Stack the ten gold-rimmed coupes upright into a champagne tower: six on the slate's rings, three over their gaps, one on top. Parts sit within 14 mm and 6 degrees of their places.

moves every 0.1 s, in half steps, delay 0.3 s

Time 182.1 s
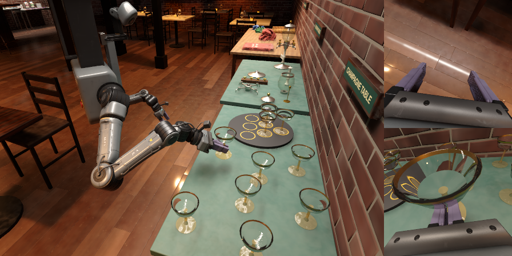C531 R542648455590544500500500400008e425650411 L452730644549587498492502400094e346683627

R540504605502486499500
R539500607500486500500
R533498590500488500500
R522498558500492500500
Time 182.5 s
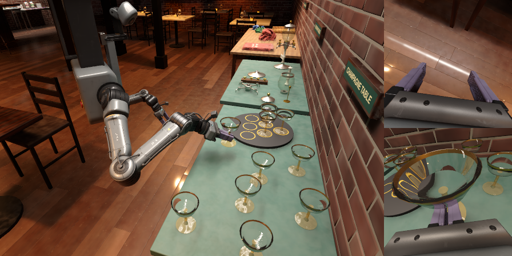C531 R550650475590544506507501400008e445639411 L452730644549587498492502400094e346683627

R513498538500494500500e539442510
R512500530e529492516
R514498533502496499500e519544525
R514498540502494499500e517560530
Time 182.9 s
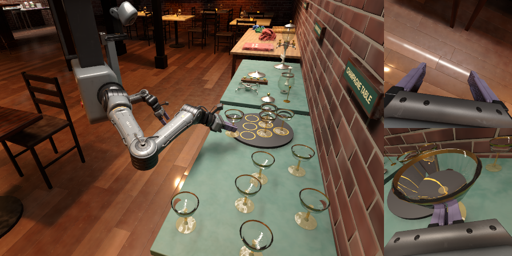C531 R556650493589544513514500401008e460620412 L452730644549587498492502400094e346683627

R520500552500494500500e528570545
R531500578500492500500
R539500601500490500500
R541500608500490500500
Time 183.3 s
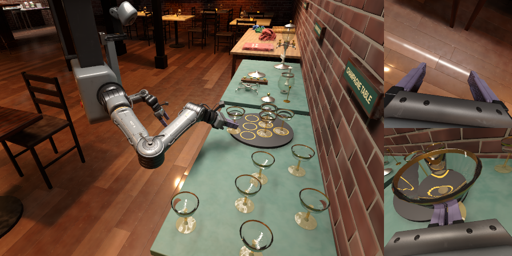C531 R559650500589544515517500401008e465632420 L452730644549587498492502400094e346683627

R543500606502490499500
R544502599501492497500
R547502594499494498500
R549504587500496500500
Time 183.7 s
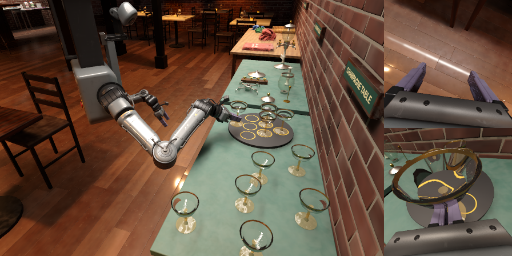C531 R568650522587544522524500403008e477647440 L452730644549587498492503400094e346683627

R549504576
R544504559
R532504538
R522504520
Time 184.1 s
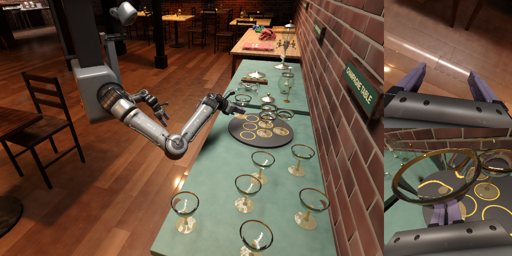C531 R578651543586544525528500404008e486648458 L452730644549587498492502400094e346683627

R513504508
hold
hold
hold
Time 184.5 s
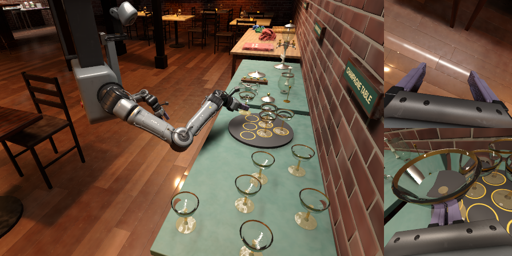C531 R585652551586544525528500404008e489646465 L452730644549587498492502400094e346683627

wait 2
R501498497
hold
R502500499
hold
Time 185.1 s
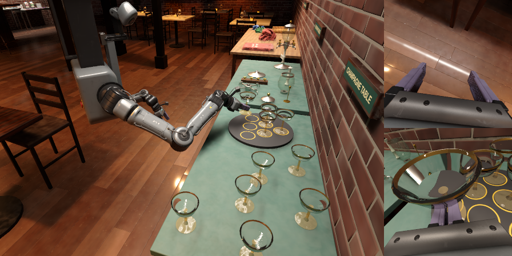C531 R585652551586544525528500404008e488646465 L452730644549587498492502400094e346683627

hold
R510504503
R521512506
R530518509499500498500
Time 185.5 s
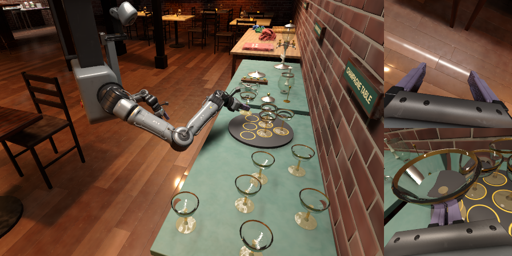C531 R585652551586544525528500404008e488646465 L452730644549587498492502400094e346683627

R536524511
R536528511
R531528510
R522528507
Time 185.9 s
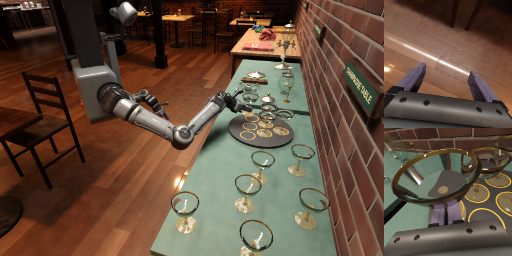C531 R592657553586544525528500404008e490645468 L452730644549587498492502400094e346683627

R512522504
R506516500
R502512499
hold
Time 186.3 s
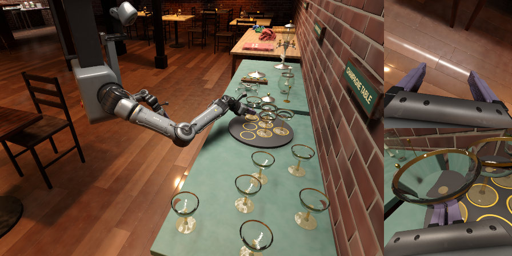C531 R596663554586544525528500404008e491645472 L452730644549587498492502400094e346683627

hold
hold
hold
hold
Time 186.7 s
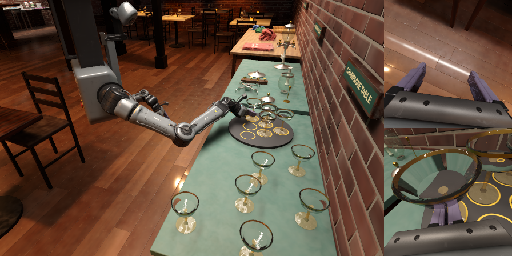C531 R597664554586544525528500404008e491645472 L452730644549587498492502400094e346683627

hold
hold
R501500502500500500533
hold
hold
R500498500
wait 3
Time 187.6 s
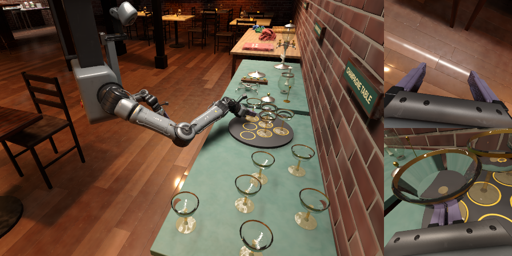C531 R597664554586544525528500404012e491645472 L452730644549587498492502400094e346683627

hold
R495498498
R487494494
R473488484e488512472
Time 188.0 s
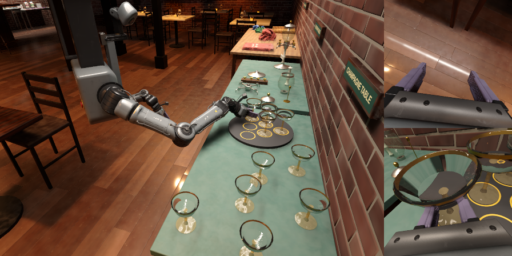C531 R597664554586544525528500404041e491645472 L452730644549587498492502400094e346683627

R457484468
R446484449500502500500
R444482428502504499500
R443486414502504499500
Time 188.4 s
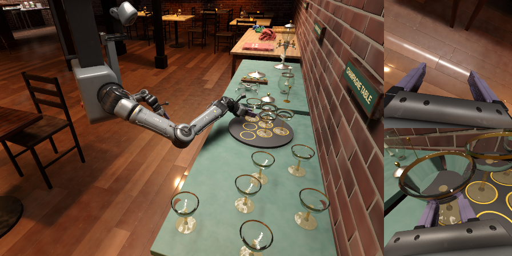C531 R591661551586544525528500404041e488647466 L452730644549587498492502400094e346683627

R446492404500504500500
R453496400500506500500
R457498399500506500500
R459500398500504500500
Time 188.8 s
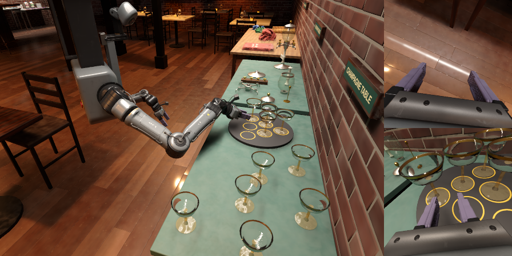C531 R580659535587543523526500403041e481646446 L452730644549587498492502400094e346683627

R462500395500504500500
R466502393500506500500
R466502393
R468500399500504500500
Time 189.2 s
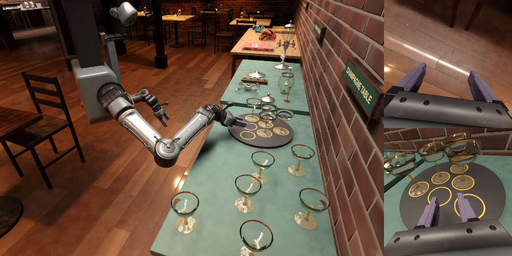C531 R569658510588542520521500402041e471635425 L452730644549587498492502400094e346683627

R471500404500504500500
R474502405500504500500e466342488
R472502400499504498500
R472500393499504498500
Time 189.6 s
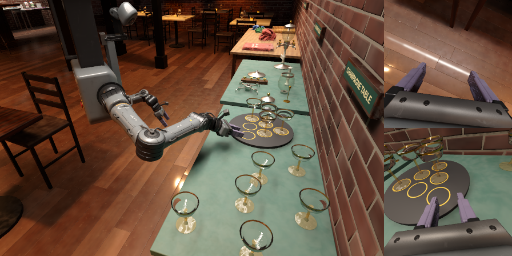C531 R562658490589542517519501402041e461602412 L452730644549587498492502400094e346683627

R473502389500504500500
R477502390500506500500
R484502391
R491502393499504498500
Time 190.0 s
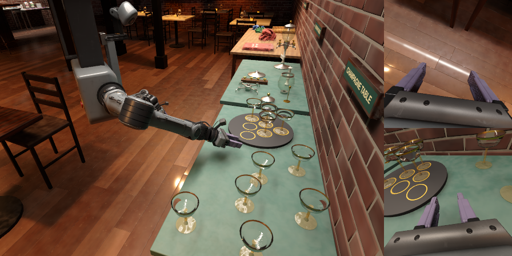C531 R555659464590542514516501401041e453577413 L452730644549587498492502400094e346683627

R503502398499504498500
R513502407500504500500
R519502426500504500500
R520502447
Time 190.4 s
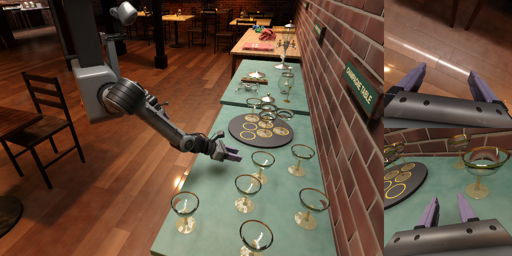C531 R553659441590541511512500401041e449569414 L452730644549587498492502400094e346683627

R516502467500502500500
R511500482
hold
hold
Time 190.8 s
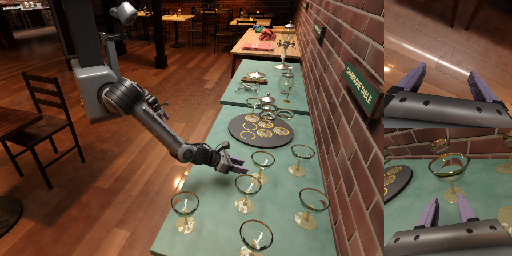C531 R557659428591541510511500401041e449571414 L452730644549587498492502400094e346683627

hold
hold
R515508501
R533516504498500501500
R549524507
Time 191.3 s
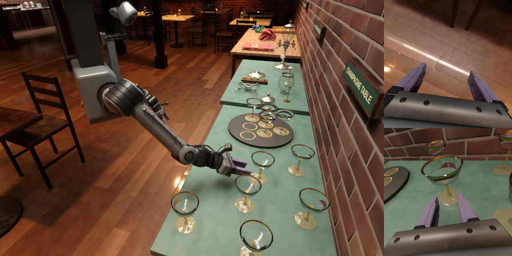C531 R558659427591541509510500401041e449571414 L452730644549587498492502400094e346683627

R560526507
R555526506
R546522503
R535516503
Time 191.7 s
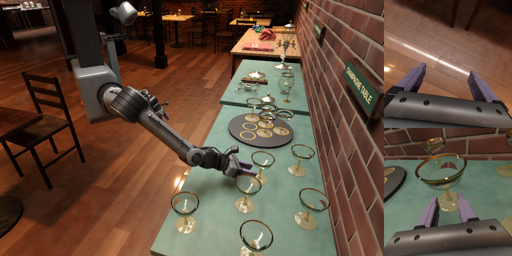C531 R568664428591541509510500401041e454580412 L452730644549587498492502400094e346683627

R522510503
R511504501
hold
hold
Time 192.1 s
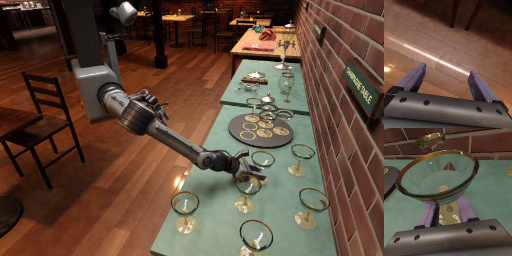C531 R576668429591541509510500401041e457589411 L452730644549587498492502400094e346683627

hold
R500500500500500500460
R500500500500500500460
R500500500500500500460
hold
R500500500500500500465
hold
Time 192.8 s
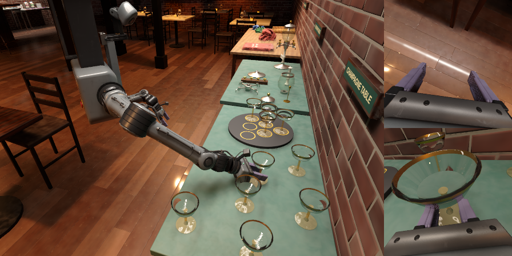C531 R576668429591542509510500401035e457590411 L452730644549587498492502400094e346683627

hold
hold
R501496502
R499488504
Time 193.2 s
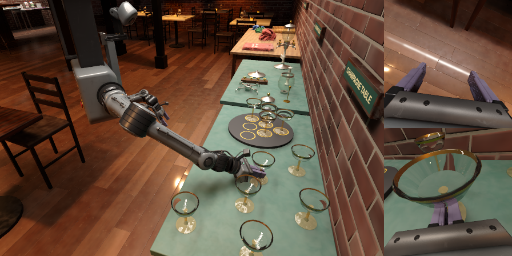C531 R576668429591542509510500401008e457590411 L452730644549587498492502400094e346683627

R499472515
R500458530502498499500
R498448549500496500500
R495442567500496500500
R494448580500496500500
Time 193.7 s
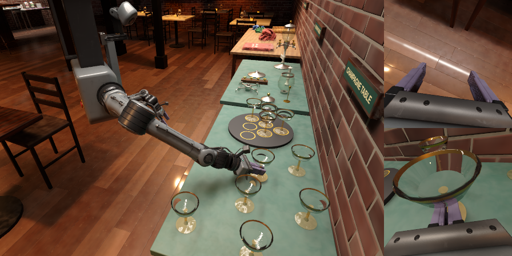C531 R576661434591541510511500401008e456586412 L452730644549587498492502400094e346683627

R493458591500494500500
R491468598500494500500
R492480600
R493490602500496500500
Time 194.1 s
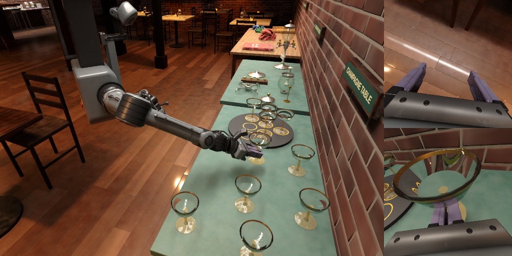C531 R574651452590541513515500401008e455581412 L452730644549587498492502400094e346683627

R493498604500494500500
R493500604502494499500
R493502602502494499500
R494502599
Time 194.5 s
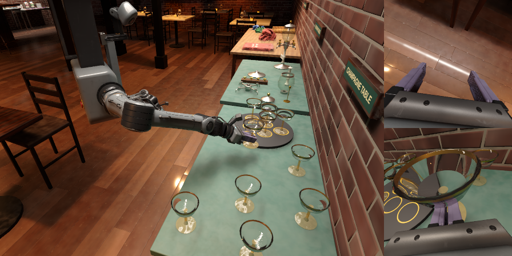C531 R573649475590541516518500402008e459590412 L452730644549587498492502400094e346683627

R498500600500496500500e533668541
R502502605500494500500e540636562
R505504606
R508506603500496500500
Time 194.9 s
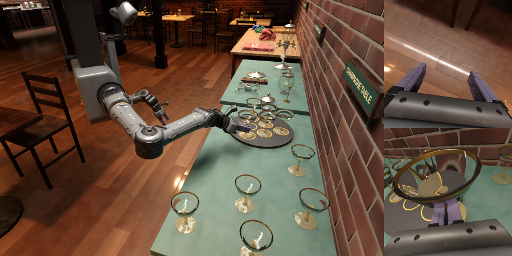C531 R572650497589542520522500402008e465623416 L452730644549587498492502400094e346683627

R511506594500494500500
R515506580
R517506562502498499500
R515506544501498497500
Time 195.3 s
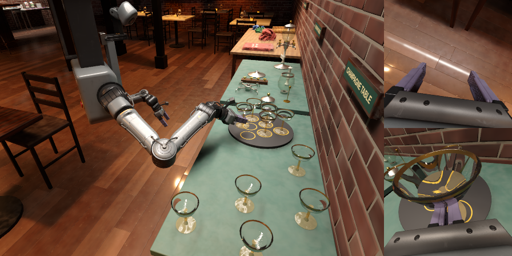C531 R573651517588542522525500403008e475641433 L452730644549587498492503400094e346683627

R511504526
R506502513500498500500
hold
hold
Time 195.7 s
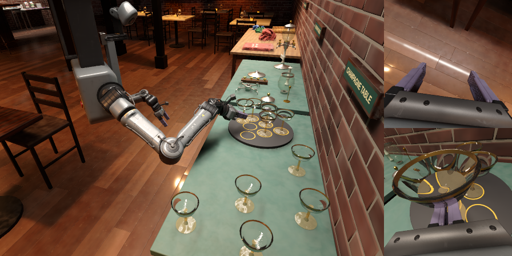C531 R577652528588541524526500403008e479645442 L452730644549587498492502400094e346683627

hold
R510506503
R523514505
R532520508
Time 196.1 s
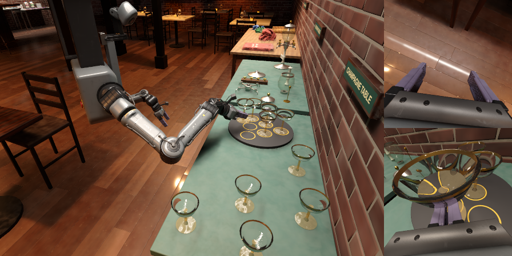C531 R577652528588541524527500404008e479645442 L452730644549587498492502400094e346683627

R537524509
R535528509
R530530509
R521526506
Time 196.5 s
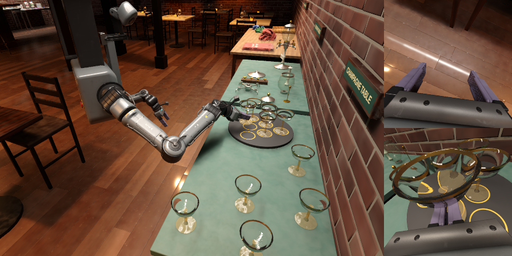C531 R584658530588541524527500404008e481646446 L452730644549587498492502400094e346683627

R511522502
R506516500
R502512499
R500506500
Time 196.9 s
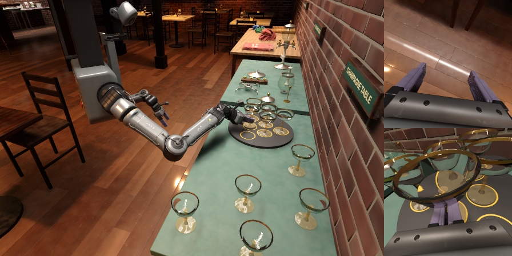C531 R588662531588541524527500404008e482647449 L452730644549587498492502400094e346683627

hold
hold
R500500500500500500533
hold
hold
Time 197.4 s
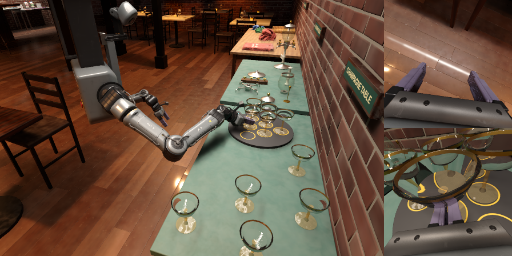C531 R589664531588541524527500404008e482647449 L452730644549587498492502400094e346683627

hold
hold
hold
hold
hold
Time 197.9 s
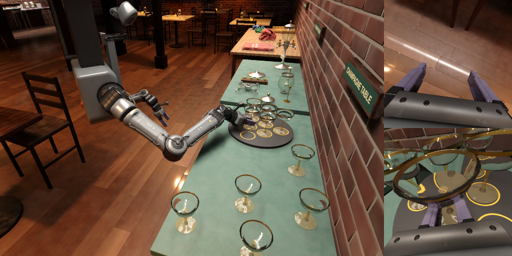C531 R589664531588541524526500404041e482647449 L452730644549587498492502400094e346683627

R496498499
R488494496
R474490486498502501500
R457488473
R443488456500504500500
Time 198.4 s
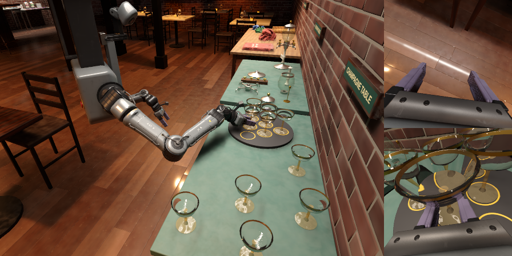C531 R587664530588541524527500404041e481647448 L452730644549587498492502400094e346683627

R432490439501506502500
R427492428501506502500
R428494421500506500500
R432498418
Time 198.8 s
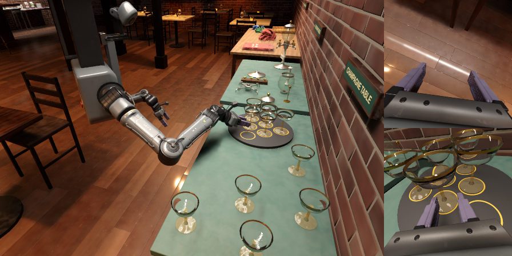C531 R575661521588542521523500403041e476644436 L452730644549587498492502400094e346683627

R435500416500502500500
R439500421
R444502428
R446504430499498503500e473330488
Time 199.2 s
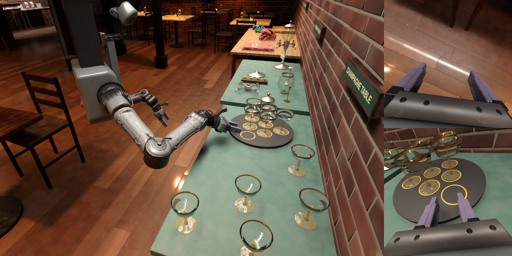C531 R558660501589541518520500402041e465624417 L452730644549587498492502400094e346683627

R444504424499494503500e465338503
R442502418501494502500e460362514
R440504413500494500500
R440504413500494500500
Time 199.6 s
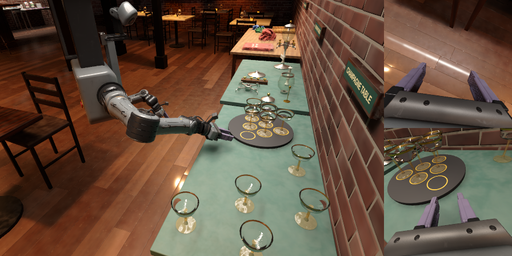C531 R547661487588543520523500403041e458587412 L452730644549587498492502400094e346683627

R441502414
R441502414
R439502415500502500500
R439502413500504500500
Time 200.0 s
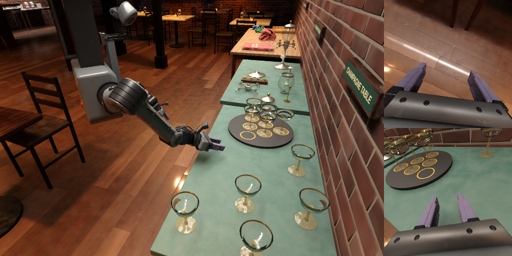C531 R534662468587543524526500404041e449568416 L452730644549587498492502400094e346683627

R439502413500508500500
R437502414498512501500
R435500415498514501500
R437498416500514500500
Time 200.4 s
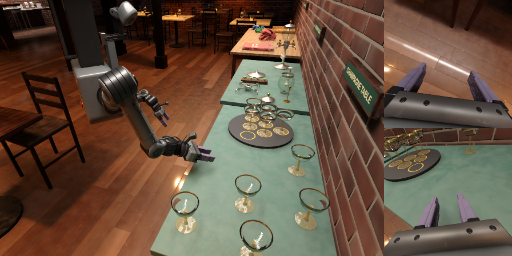C531 R520662449588543521523500403041e443561417 L452730644549587498492502400094e346683627

R437498416500516500500
R435498415500516500500
R433498415500516500500e490500497
R433496415500516500500e484500495
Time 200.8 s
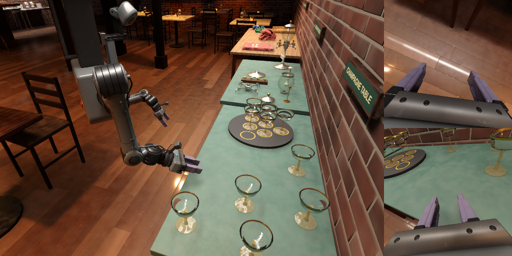C531 R505661430589544511512500401041e438558418 L452730644549587498492502400094e346683627

R435496416500516500500e456498490
R439496413500516500500e451500487
R442494410500514500500e461502490
R449494406500514500500e451500492
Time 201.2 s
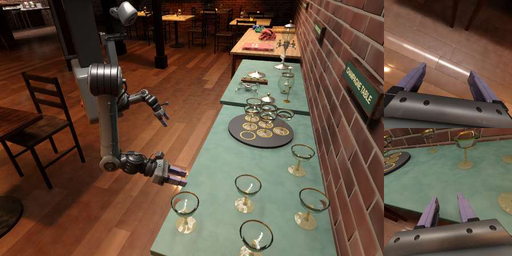C531 R490660411590544500500500400041e433557416 L452730644549587498492502400094e346683627

R461496405500514500500e454504490
R474498412498514501500e476508491
R491500425498512501500e491508492
R503502440500508500500
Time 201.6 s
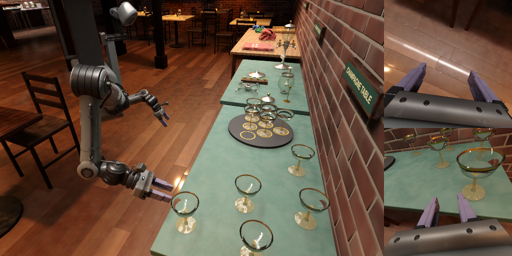C531 R478659388589544490488500401041e423558414 L452730644549587498492502400094e346683627

R506500462500506500500
R506500479
R503500490
hold
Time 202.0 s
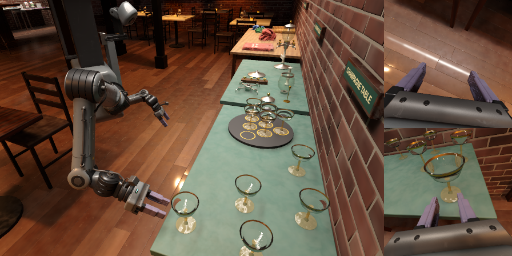C531 R478659377589544485483500401041e421560412 L452730644549587498492502400094e346683627

hold
R517508500
R536516500
R554524498
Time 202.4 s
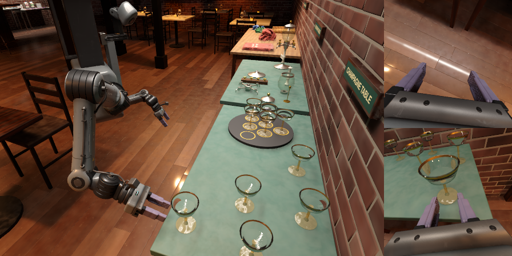C531 R479659375588544484483500402041e421561412 L452730644549587498492502400094e346683627

R562528496
R559528494
R549522494
R534516495
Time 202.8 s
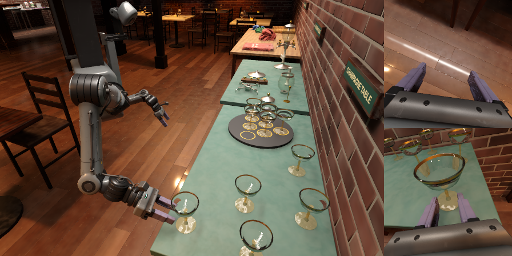C531 R491665375589544485483500401041e426565410 L452730644549587498492502400094e346683627

R522512497
R512506498
hold
hold
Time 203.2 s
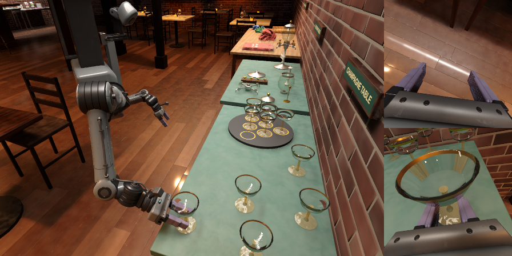C531 R498668374589544484483500401041e429568409 L452730644549587498492502400094e346683627

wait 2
R500500500500500500460
R500500500500500500460
R500500500501500502460
hold
R500500500500500500460
hold
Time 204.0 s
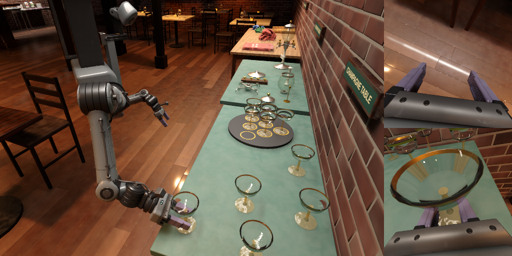C531 R498669374588544484483500402039e429568409 L452730644549587498492502400094e346683627

hold
hold
R501498502
R504492505
